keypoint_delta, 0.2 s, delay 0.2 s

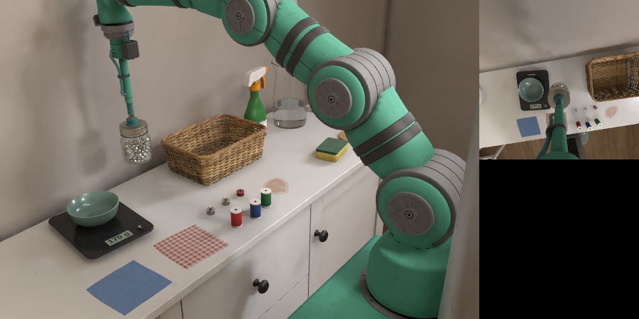R -269 444 1093, 0 100 0, 66 -1 75, 0. Camera 665, -2 45 89, 100 4 0

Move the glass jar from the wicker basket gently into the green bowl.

R437520434499499499499500499
